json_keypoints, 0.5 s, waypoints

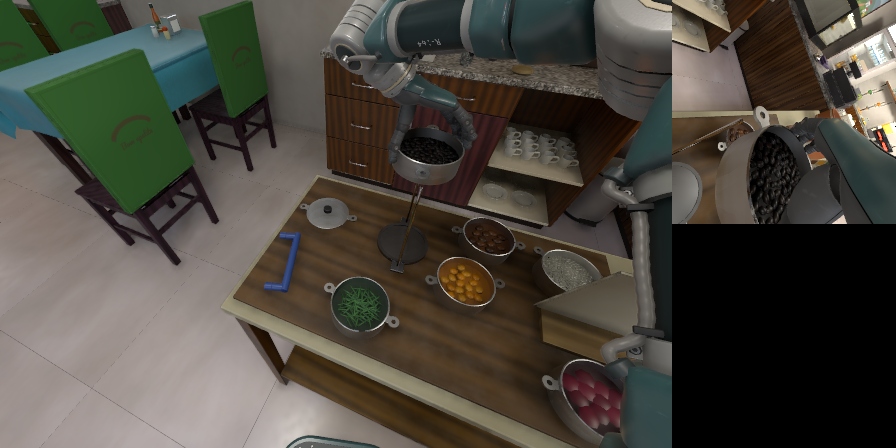R 590 -108 306, -25 -22 -94, 39 -91 11, 96, tips 17 -21 118, 21 114 119, 4 113 121, -12 108 121, -28 107 100. Base. Head 7 49. Camera 132 8 601, 65 8 -75, 12 -99 0
{"arm": {"points": [619.6, -81.9, 418.7, 567.0, -55.5, 299.1, 612.3, -161.5, 312.0], "thumb": [16.6, -20.7, 118.4], "index": [21.1, 114.3, 119.0], "middle": [4.2, 112.8, 121.4], "ring": [-12.1, 108.2, 120.9], "little": [-28.0, 106.7, 100.4]}, "base": [0.0, 0.0, 0.000], "head": [0.119, 0.849]}

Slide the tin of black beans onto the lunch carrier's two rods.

{"arm": {"points": [623.3, -86.4, 384.6, 571.2, -60.6, 264.6, 618.6, -165.7, 277.6], "thumb": [12.8, 2.4, 124.4], "index": [20.4, 86.4, 125.9], "middle": [4.5, 98.4, 123.2], "ring": [-11.3, 102.0, 122.5]}, "base": [-0.2, 0.0, 0.000]}
